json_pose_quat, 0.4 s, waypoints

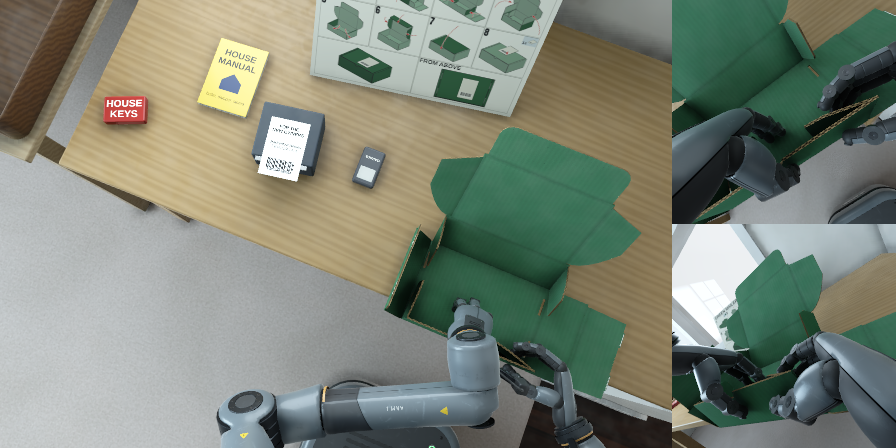R 422 -81 810, 9 96 -27, 100 -9 2, 21, tips 17 32 124, 26 76 125, 6 64 125, -14 61 121. L 422 12 801, -37 -6 -93, -93 2 37, 53, tips 25 -38 121, 29 -106 123, 6 -110 123, -18 -107 121. Base. Camera 378 253 1888, 15 6 -99, 37 -93 0
{"right": {"position": [0.422, -0.081, 0.810], "rotation": [0.400, -0.584, -0.542, -0.453], "gripper": 0.021, "thumb": [0.017, 0.032, 0.124], "index": [0.026, 0.076, 0.125], "middle": [0.006, 0.064, 0.125], "ring": [-0.014, 0.061, 0.121]}, "left": {"position": [0.422, 0.012, 0.801], "rotation": [0.153, 0.692, -0.697, -0.112], "gripper": 0.053, "thumb": [0.025, -0.038, 0.121], "index": [0.029, -0.106, 0.123], "middle": [0.006, -0.110, 0.123], "ring": [-0.018, -0.107, 0.121]}, "base": [0.000, 0.000, 0.000]}

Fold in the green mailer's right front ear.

{"right": {"position": [0.420, -0.069, 0.809], "rotation": [0.402, -0.582, -0.544, -0.451], "gripper": 0.007, "thumb": [0.018, 0.038, 0.121], "index": [0.024, 0.061, 0.123], "middle": [0.006, 0.060, 0.123], "ring": [-0.014, 0.060, 0.120]}, "left": {"position": [0.420, 0.013, 0.792], "rotation": [0.169, 0.688, -0.695, -0.123], "thumb": [0.024, -0.041, 0.120], "middle": [0.006, -0.116, 0.123]}}
